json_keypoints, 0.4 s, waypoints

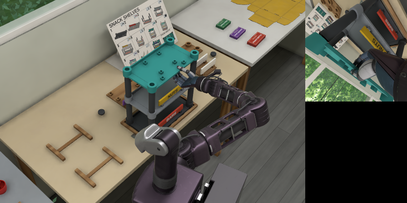R 295 -632 319, 88 -15 44, 44 -6 -90, 8, tips 14 33 102, 18 52 105, 4 54 105, -11 53 102, -23 48 92. Base. Camera -196 545 1405, 32 -62 -71, -88 -47 1
{"arm": {"points": [189.2, -613.3, 265.9, 289.1, -630.7, 331.5, 301.4, -632.4, 306.3], "thumb": [13.7, 32.7, 102.4], "index": [17.6, 52.5, 104.8], "middle": [3.7, 54.3, 104.8], "ring": [-10.7, 52.8, 101.9], "little": [-22.5, 48.3, 91.8]}, "base": [0.0, 0.0, 0.000]}

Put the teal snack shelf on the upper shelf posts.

{"arm": {"points": [189.6, -612.9, 260.9, 290.9, -630.6, 323.6, 299.8, -631.8, 305.7], "thumb": [16.7, 51.6, 92.5], "index": [17.3, 42.3, 101.5], "middle": [3.7, 48.1, 102.9], "ring": [-10.5, 51.0, 101.3], "little": [-22.5, 47.8, 91.7]}}
